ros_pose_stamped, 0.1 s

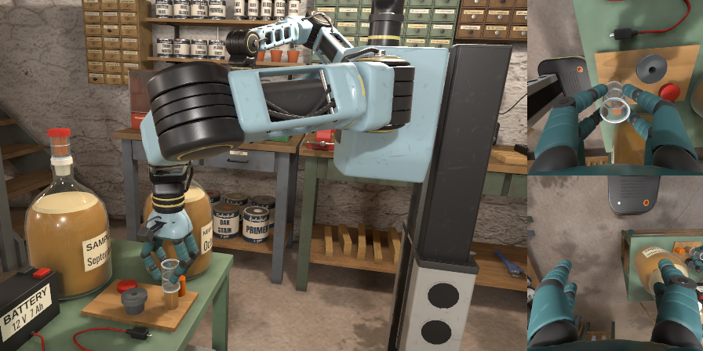R 379 -160 329, 0 0 -100, 0 100 0, 112, tips 19 -66 131, 19 66 131, -19 66 131, -19 -66 131. L 425 185 92, 0 0 -100, 100 -9 0, 18, tips 19 17 131, 19 -18 131, -19 -18 131, -19 17 131. Base. Camera 123 810 487, 18 -95 -27, -98 -20 4
right_pose: {position: {x: 0.3790, y: -0.1605, z: 0.3294}, orientation: {x: 0.000, y: -1.000, z: 0.000, w: 0.001}}
right_gripper: {position: 0.1117}
right_thumb: {thumb_x: 0.0186, thumb_y: -0.0658, thumb_z: 0.1312}
right_index: {index_x: 0.0186, index_y: 0.0657, index_z: 0.1312}
right_middle: {middle_x: -0.0186, middle_y: 0.0657, middle_z: 0.1312}
right_ring: {ring_x: -0.0186, ring_y: -0.0657, ring_z: 0.1312}
left_pose: {position: {x: 0.4249, y: 0.1851, z: 0.0919}, orientation: {x: 0.739, y: 0.674, z: -0.001, w: 0.001}}
left_gripper: {position: 0.0184}
left_thumb: {thumb_x: 0.0189, thumb_y: 0.0171, thumb_z: 0.1308}
left_index: {index_x: 0.0186, index_y: -0.0176, index_z: 0.1311}
left_middle: {middle_x: -0.0186, middle_y: -0.0178, middle_z: 0.1309}
left_ring: {ring_x: -0.0186, ring_y: 0.0170, ring_z: 0.1308}
base: {forward: 0.0000, left: 0.0000, turn_left: 0.000}

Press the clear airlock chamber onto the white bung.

right_pose: {position: {x: 0.3792, y: -0.1604, z: 0.3293}, orientation: {x: 0.000, y: -1.000, z: -0.001, w: 0.001}}
left_pose: {position: {x: 0.4247, y: 0.1847, z: 0.0927}, orientation: {x: 0.739, y: 0.674, z: -0.001, w: 0.001}}
left_gripper: {position: 0.0114}
left_thumb: {thumb_x: 0.0184, thumb_y: 0.0147, thumb_z: 0.1309}
left_index: {index_x: 0.0186, index_y: -0.0142, index_z: 0.1312}
left_middle: {middle_x: -0.0186, middle_y: -0.0139, middle_z: 0.1309}
left_ring: {ring_x: -0.0186, ring_y: 0.0136, ring_z: 0.1308}
